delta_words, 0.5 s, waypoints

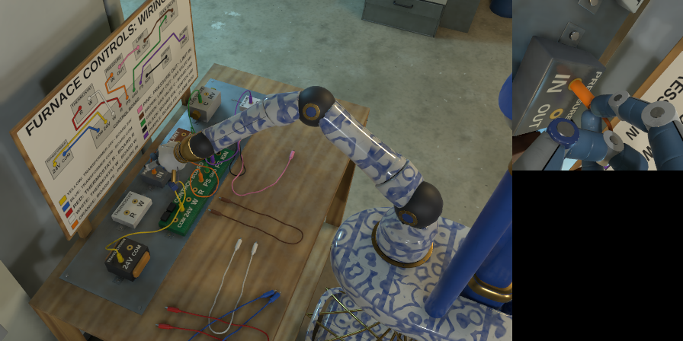R -302 1155 969, -67 68 29, -64 -73 23, 12, tips 0 28 102, 7 -2 141, -7 -2 142. Base. Camera 2071, 1 77 63, 100 -1 0

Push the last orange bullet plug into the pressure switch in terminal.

R up 2 tipaway 1 open 16t500500500i513508502m487508502 B500500500
